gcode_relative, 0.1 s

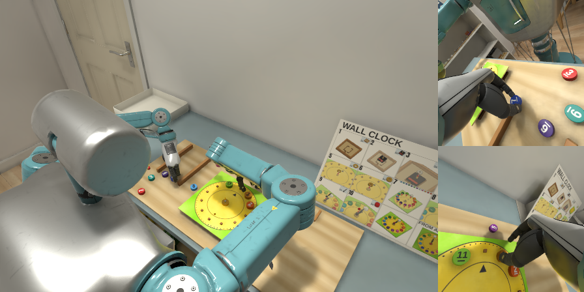R 560 -49 77, 0 0 -100, 83 -56 0, 19, tips 15 23 124, 15 70 126, 7 43 72. L 448 219 55, 0 0 -100, 44 90 0, 10, tips 15 -30 124, 16 -65 125, 6 -45 64. Base. Camera -8 -421 801, 58 52 -62, 64 -77 -4

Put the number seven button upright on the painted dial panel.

T1 G91 G1 X6.4 Y0.8 Z1.0 A-0.1 B0.0 C8.9 S18.5
T1 M100 (middle) -0.5 -0.2 1.1
T2 G91 G1 X-6.0 Y-23.5 Z7.8 A0.1 B0.0 C5.8 S0.0
